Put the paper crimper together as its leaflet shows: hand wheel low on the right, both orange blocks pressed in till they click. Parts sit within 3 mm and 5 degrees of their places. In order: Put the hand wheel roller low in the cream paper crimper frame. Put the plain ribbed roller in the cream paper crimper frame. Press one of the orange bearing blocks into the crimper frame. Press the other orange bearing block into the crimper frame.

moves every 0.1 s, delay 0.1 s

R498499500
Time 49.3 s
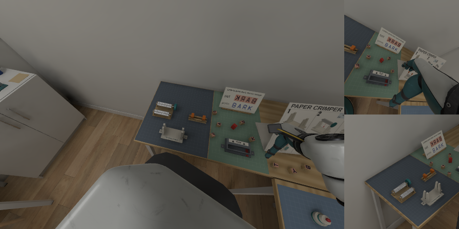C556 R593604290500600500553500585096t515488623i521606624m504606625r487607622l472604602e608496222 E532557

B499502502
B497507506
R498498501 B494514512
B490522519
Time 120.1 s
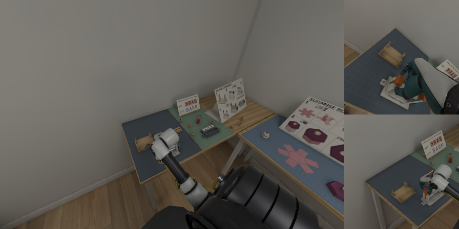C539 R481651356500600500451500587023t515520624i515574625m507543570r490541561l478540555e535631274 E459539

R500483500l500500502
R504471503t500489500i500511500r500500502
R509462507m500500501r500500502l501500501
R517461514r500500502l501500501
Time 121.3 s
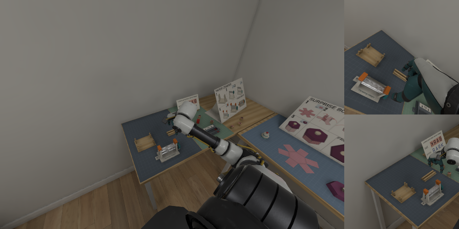C539 R501624372500600500451500587049t515503624i515591625m507544574r490540566l479539560e573603305 E459539

hold
hold
hold
hold
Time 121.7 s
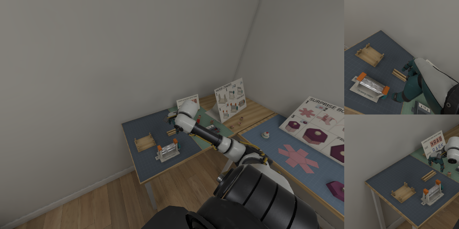C539 R502624373500600500451500587049t515503624i515591625m507544574r490540566l479539560e575601305 E459539

hold
hold
hold
hold
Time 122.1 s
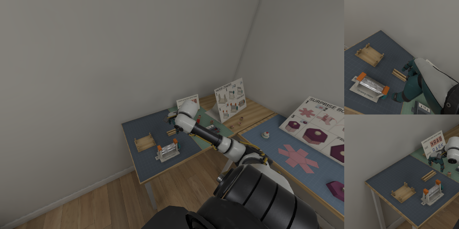C539 R502624373500600500451500587049t515503624i515591625m507544574r490540566l479539560e575601305 E459539

hold
hold
hold
hold
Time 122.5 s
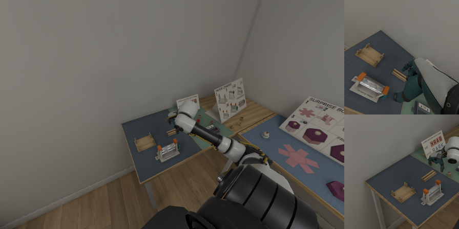C539 R502624373500600500451500587049t515503624i515591625m507544574r490540566l479539560e575601305 E459539

done
